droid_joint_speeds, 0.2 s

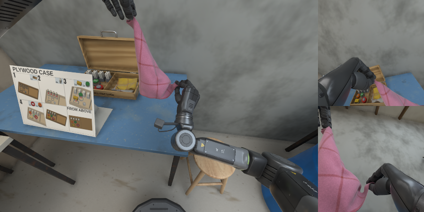R joints 46 29 -70 118 -61 -82 119, 526 -75 252, 96 24 -12, 24 -54 80, 0, tips 14 43 124, 21 51 126, 4 50 125, -13 48 122, -27 49 109. L joints 116 30 -67 106 53 -95 79, 524 74 488, 50 -17 -85, -86 -17 -48, 0, tips 12 -42 124, 21 -49 125, 4 -49 125, -13 -47 122, -28 -49 110. Torso joints 251. Base. Head 0 42. Camera 114 0 560, 69 0 -72, 0 -100 0

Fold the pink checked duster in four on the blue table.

[0.27, 0.35, 0.03, 0.42, 0.77, 0.15, -0.65, 1.00, 0.000, 0.000, 0.000, 0.000, 0.000, 0.000, 0.000, 0.000, 0.000, 0.000, 0.000, 0.000, 0.000, 0.000, 0.000, -0.24, 0.32, 0.11, 0.26, 0.02, 0.19, 0.12, 1.00, 0.000, 0.000, 0.000, 0.000, 0.000, 0.000, 0.000, 0.000, 0.000, 0.000, 0.000, 0.000, 0.000, 0.000, 0.000, 0.000, 0.000, 0.000, 0.00, 0.00, 0.00]
